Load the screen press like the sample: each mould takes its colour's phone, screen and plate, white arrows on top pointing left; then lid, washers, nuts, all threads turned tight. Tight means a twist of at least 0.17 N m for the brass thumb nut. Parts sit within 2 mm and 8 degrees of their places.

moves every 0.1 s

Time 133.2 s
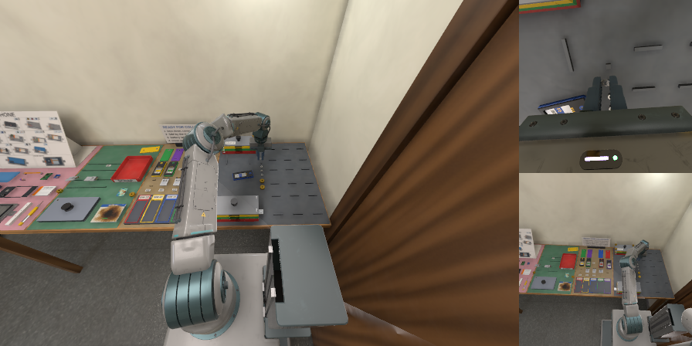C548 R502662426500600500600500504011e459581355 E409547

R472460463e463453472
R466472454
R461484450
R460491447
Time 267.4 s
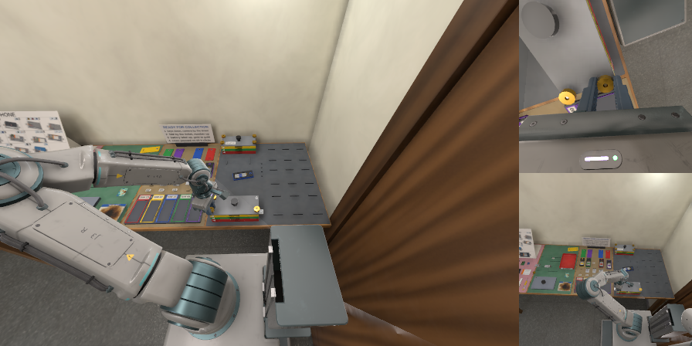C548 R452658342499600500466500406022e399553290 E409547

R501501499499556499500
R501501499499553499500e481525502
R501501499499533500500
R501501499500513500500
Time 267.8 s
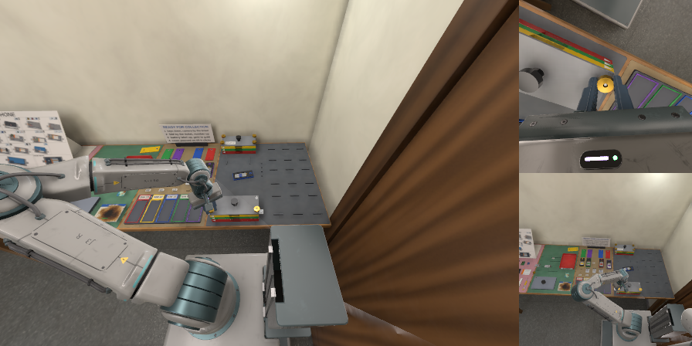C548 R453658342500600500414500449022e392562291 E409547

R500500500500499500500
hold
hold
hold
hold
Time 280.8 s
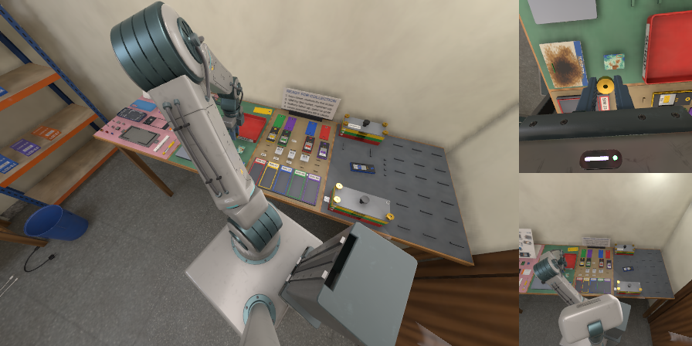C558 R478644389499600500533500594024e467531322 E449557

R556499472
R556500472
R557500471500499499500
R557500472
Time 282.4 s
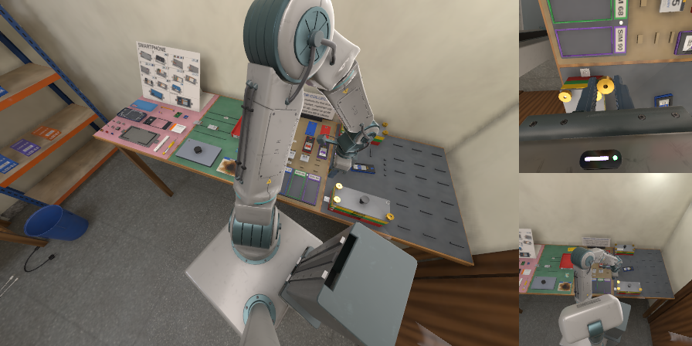C558 R575644340499600500531500595024e512525321 E449557

R557500471e534513513
R557500472e538513506
R557500472e545510492
R556500471e546509483
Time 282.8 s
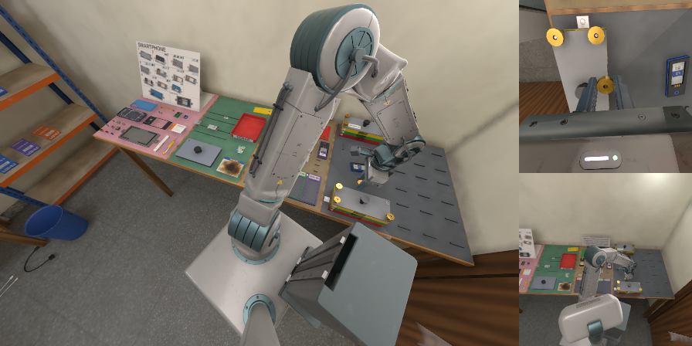C558 R600644328499600500530501595024e529530323 E449557

R554501471500499499500e545510480
R548502475e540511479
R540503479e534511480
R529504484e526509484
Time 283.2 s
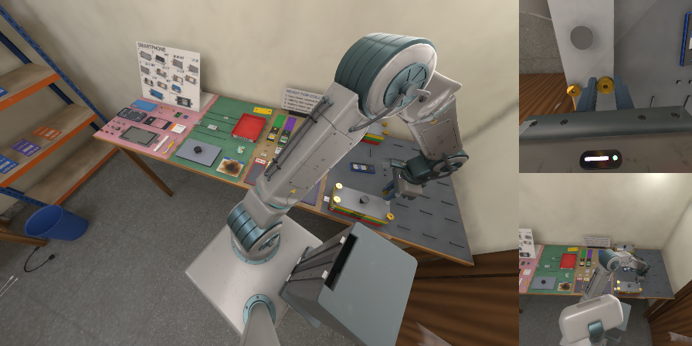C558 R619645318500600500529501596024e546535314 E449557

R519505490e518507489
R510505495
hold
R500500500
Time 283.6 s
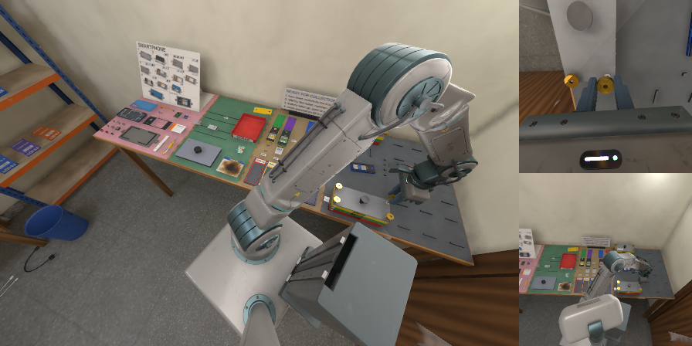C558 R623647316500600500529500596024e551537312 E449557

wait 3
R500501500
R502503500
R503504500500499500500
R503504500
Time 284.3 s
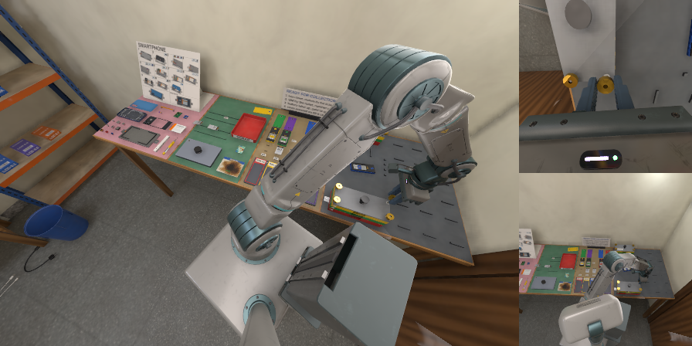C558 R624648316500600500528500596024e552538312 E449557

R502504499e506502494
R502505499500499500500e506501492
R503504499e505502495
R503504501
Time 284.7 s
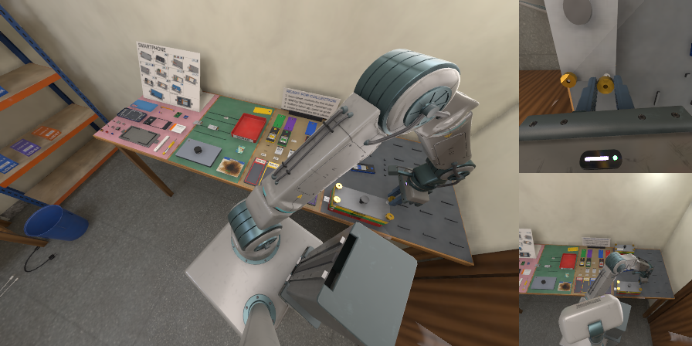C558 R625650316500600500527500596024e554539310 E449557

R503504501
R502505500
R501505499
R500505500500499500500
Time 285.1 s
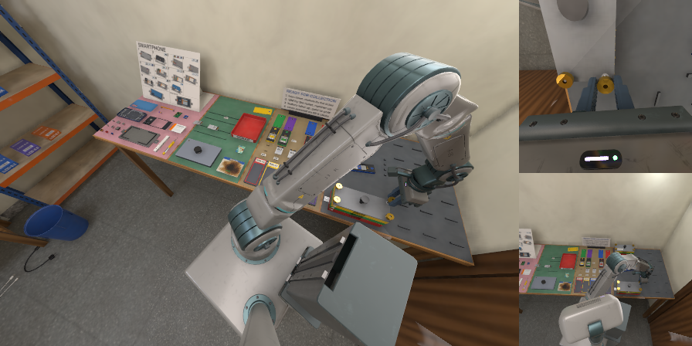C558 R626652316500600500527500596024e556540310 E449557

R500505500e504501494
R500505500e505501492
R500499500e499500503
hold
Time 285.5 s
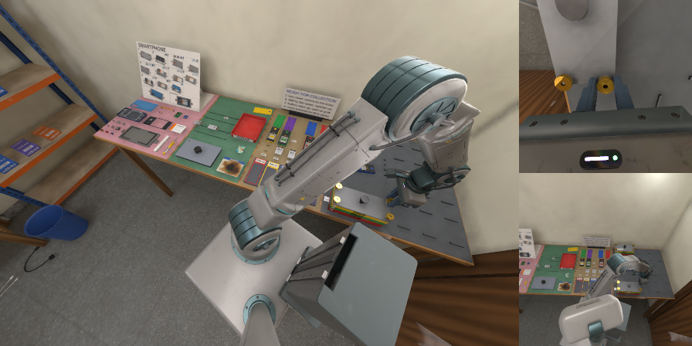C558 R625654316500600500527500596024e557540309 E449557

hold
hold
hold
hold
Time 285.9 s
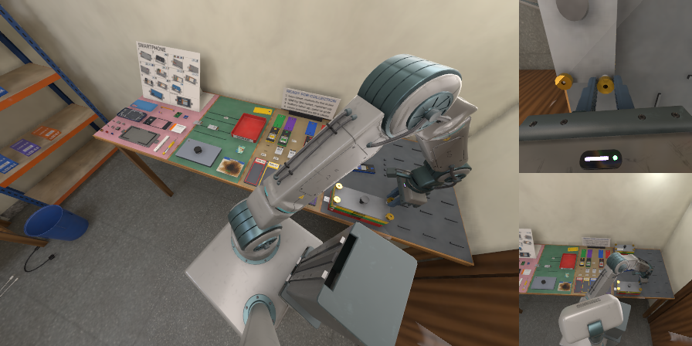C558 R626653316500600500526500596024e556540310 E449557

hold
R500501499
R500503499e503501494
R500504500e504501493
R501504500501501500500e504501494
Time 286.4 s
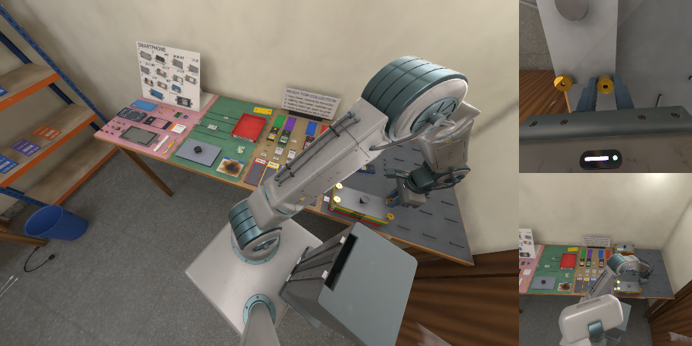C558 R625654316500600500526500596024e557540308 E449557

R501503500
R500503499
R500500500
hold
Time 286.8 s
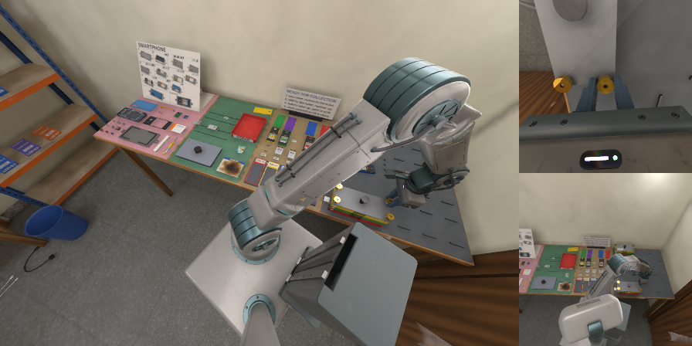C558 R625655316500600500527500596023e558540308 E449557

hold
hold
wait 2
R501500500500523500506
R501500500500546500500
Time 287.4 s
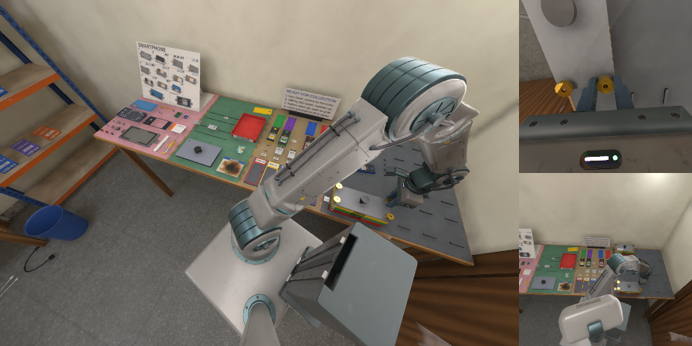C558 R626655316500600500548500588024e557541309 E449557

R501500500500555500500
R500500500500556500500
R500500500500557501500
R500500499500557501500
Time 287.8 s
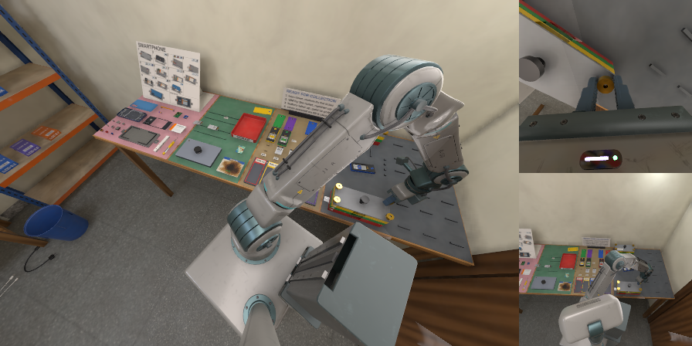C558 R626655316500600500597500523024e556542316 E449557

R500500499500556501500
R500500499500556500500e496509523
R500501499500556501500
R500501499499556501500
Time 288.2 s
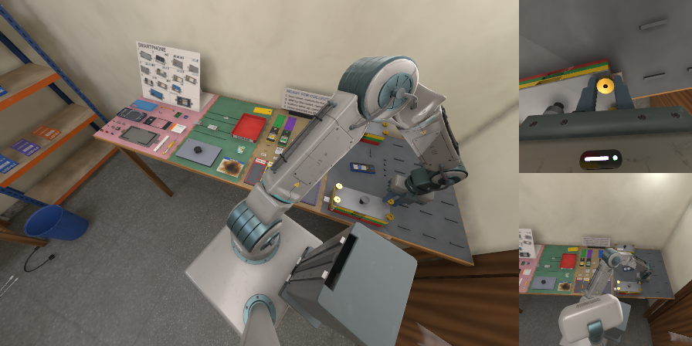C558 R626655316500600501583500444024e554546325 E449557

R500501499499556501500
R500501500500556501500
R500501500500556500500
R500501499500556500500
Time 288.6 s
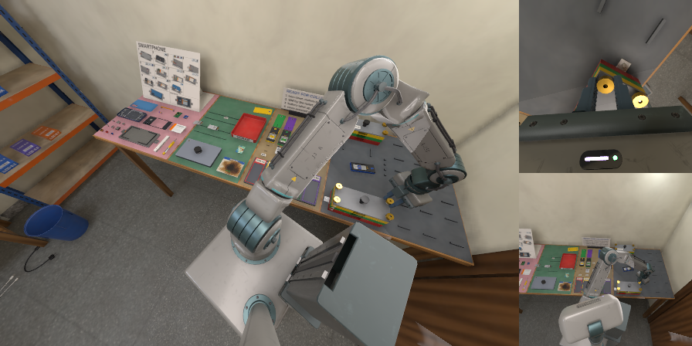C558 R626655316500600500514500401024e552550333 E449557

R500501499500557501500
R500501499500557501500e498517521
R500501499500556501500
R500501499499556500500
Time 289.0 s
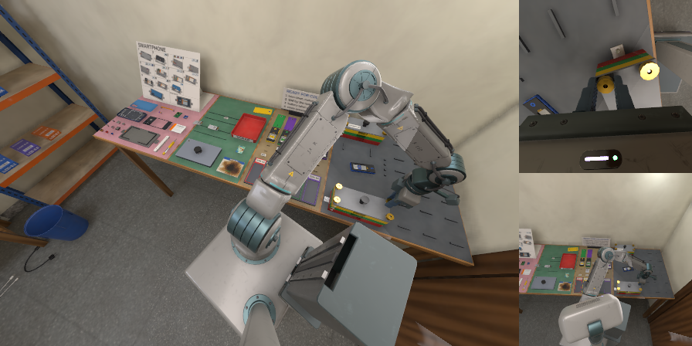C558 R626655316500600501435500424024e552556340 E449557

R500501499499556500500
R500501499500556501500
R500501499500556501500e499519516
R500501499499556501500
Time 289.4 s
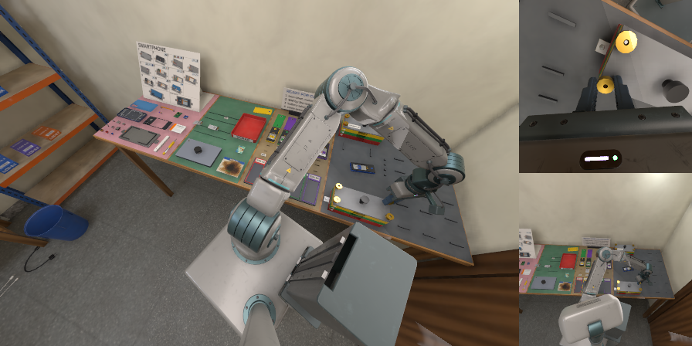C558 R626655316500600501400500496024e551563347 E449557

R500501499499556500500
R500501499500557500500
R500501499500557500500e500519512
R500501499500552501500
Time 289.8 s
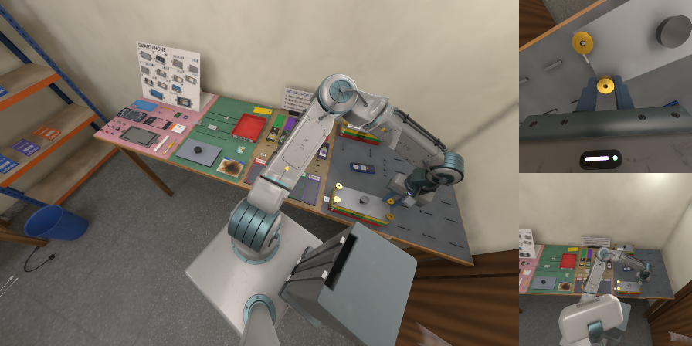C558 R626655316500600501430500572024e550570352 E449557

R500502499499533501500
R500502499499509500510
R500502499500479500509
R500502500500455500500e501489492
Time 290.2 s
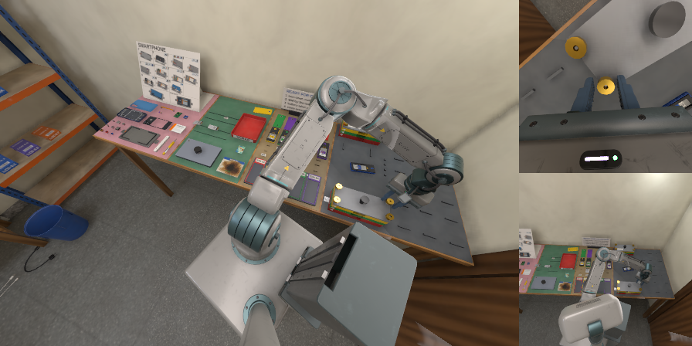C558 R626655316500600500435500576033e550572353 E449557

R500500500500445500500
R500499500500444499500
R500499500500444499500e501484489
R499500500500443500500
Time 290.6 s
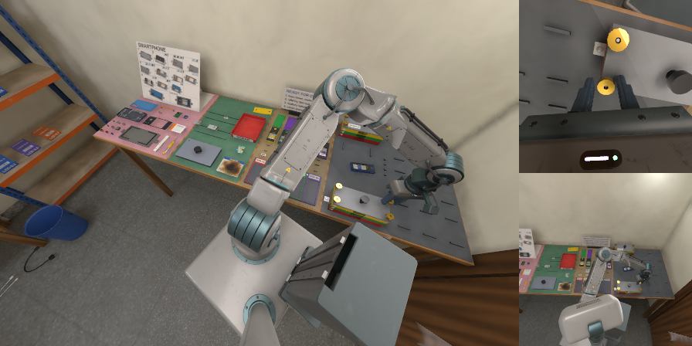C558 R626655316500600500400500493033e550565349 E449557

R499500500500443500500
R501499500500444500500
R500499500500444500500e502486486
R500500500500444500500
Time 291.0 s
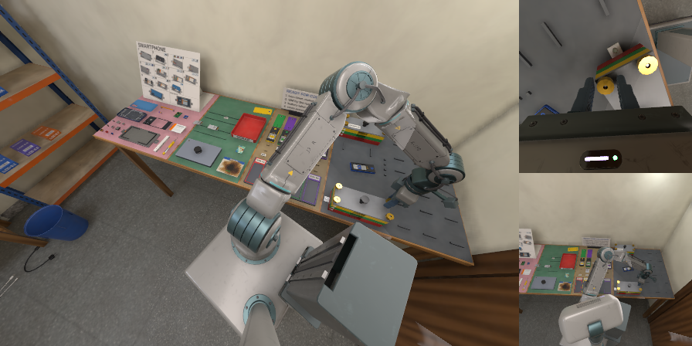C558 R626655316500600500430500428033e551558342 E449557

R499500500500444500500
R500499499500444499500
R500499500501444499500
R500500501500444500500e503489483
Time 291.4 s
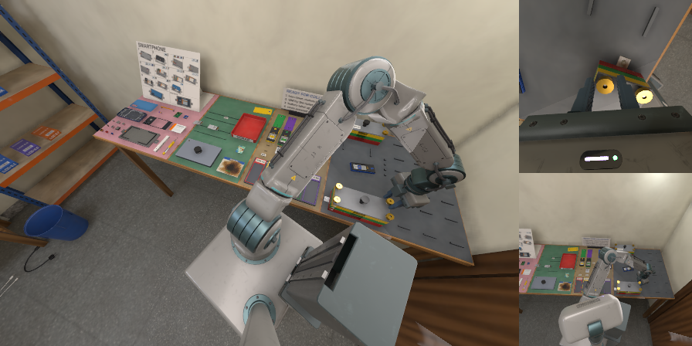C558 R626655316500600500517500401033e552551334 E449557

R500500500500444500500
R500500500500444500500
R500499499500444499500
R500499500500444499500
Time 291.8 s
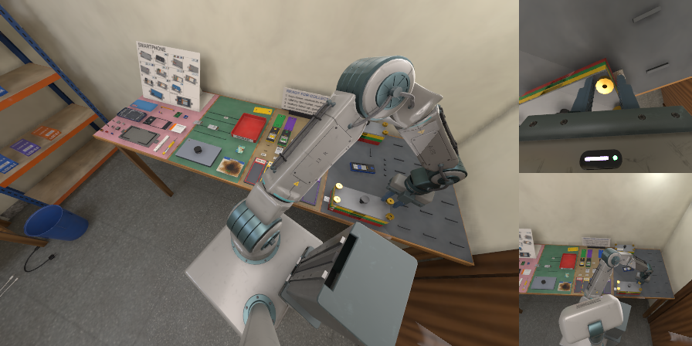C558 R626655316500600500584500446033e554546326 E449557

R500499501500444500500e503492484
R500500500500444500500
R500500500500444499500
R500499500500444499500
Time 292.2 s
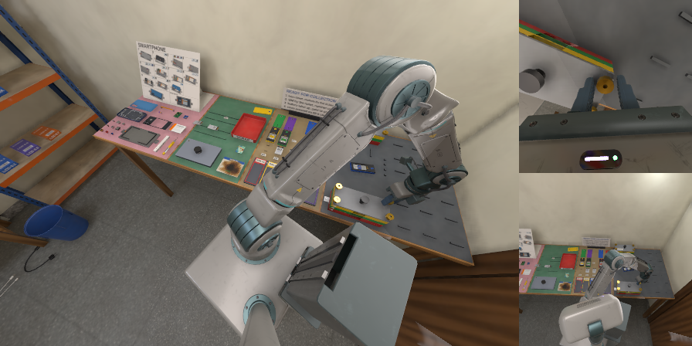C558 R626655316500600500596500527033e555543318 E449557

R500499500500444500500
R500500500500444500500
R500500500500444499500
R500500500500448499500
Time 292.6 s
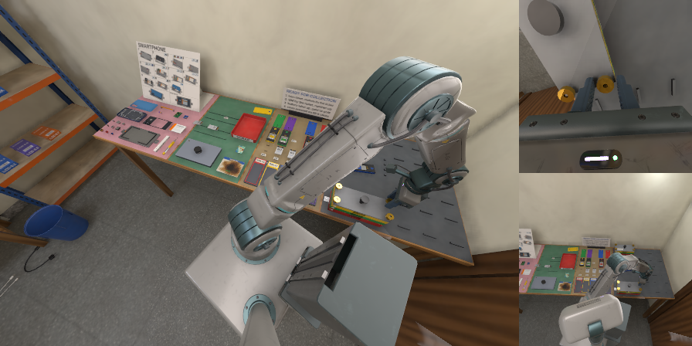C558 R626655316500600500545500589033e557541310 E449557

R500500500500467500500
R500500500500488500500
hold
hold
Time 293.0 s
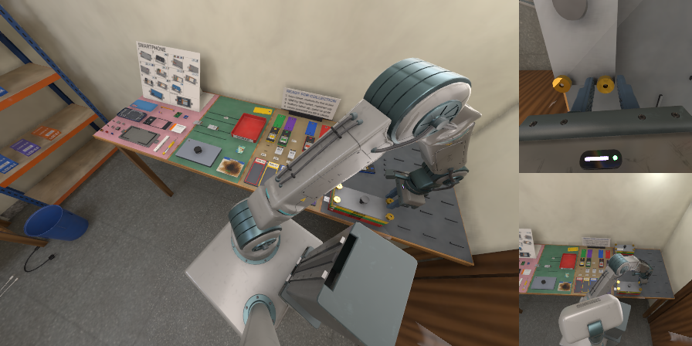C558 R626655316500600500527500596033e558541307 E449557

R500500500500523500487
R500500500500546501500e496503518
R499500500500556501500
R500500500500557500500
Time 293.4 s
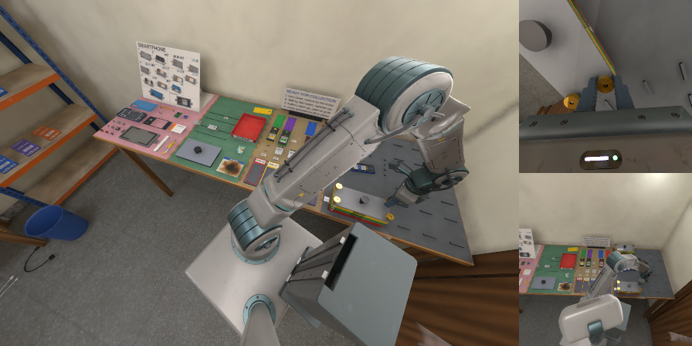C558 R626655315500600500579500561024e557542313 E449557

R500500500500556500500
R500500500500556501500
R500500501500556501500
R500500501500556500500
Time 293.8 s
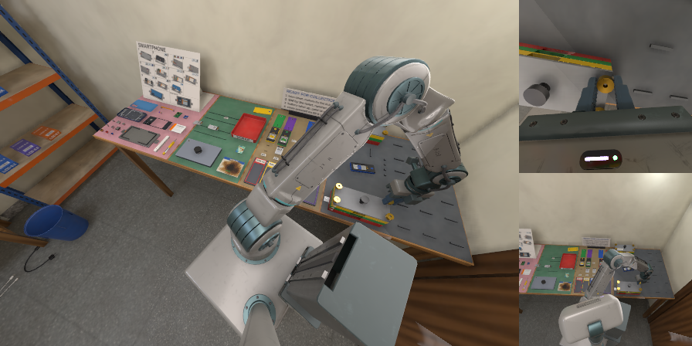C558 R626655316500600500600500492024e555544321 E449557

R500500500500556500500e495510522
R500500500500556500500
R500500500500556501500
R500501500500557501500
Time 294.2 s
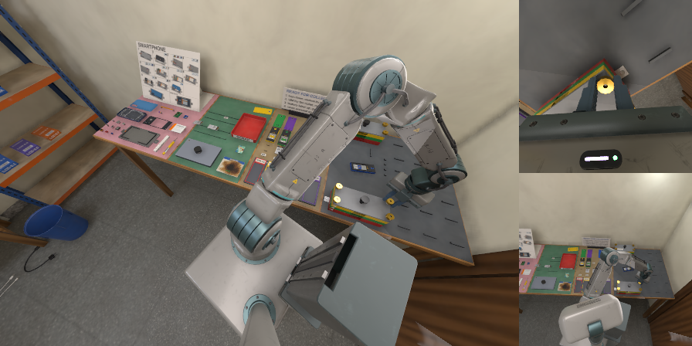C558 R626655316500600500553500415023e553548329 E449557

R500501499500556501500
R500501499500556501500
R500501499500556501500
R500501499499556500500e497516521
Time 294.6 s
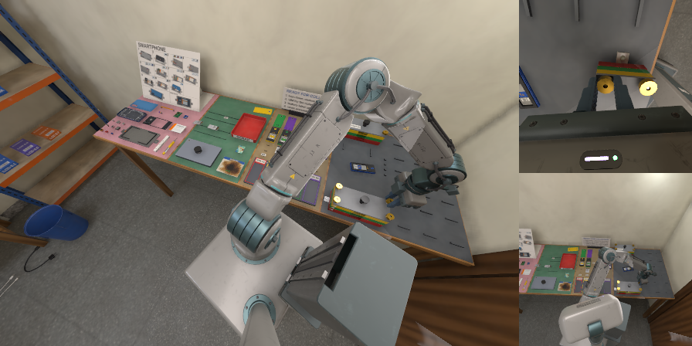C558 R626655316500600501472501404023e552553337 E449557

R500501499499556500500
R500501499500557501500
R500501499500557501500
R500501499499556500500e498519517
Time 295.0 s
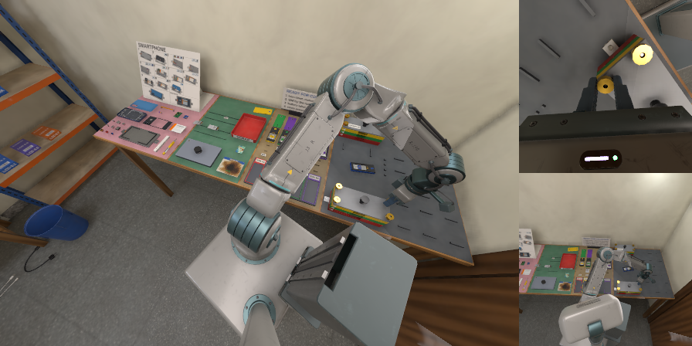C558 R626655316500600500410500457023e551560344 E449557

R500501499499556500500
R500501499500556500500
R500501499500556501500e500518513
R500501499500556501500
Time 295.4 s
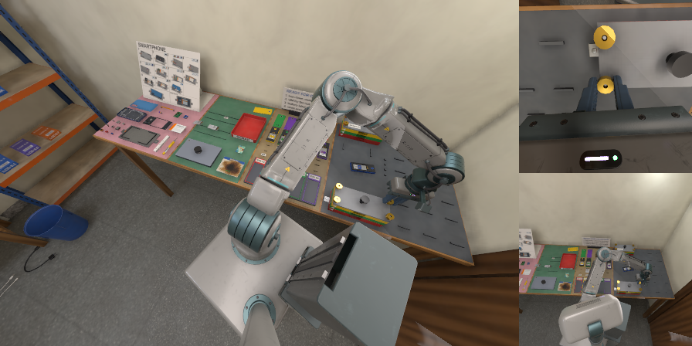C558 R626655316500600500407500537023e550567350 E449557

R500501499499556500500
R500502499499553500500e499517511
R500502499500534500500
R500502499500508500510
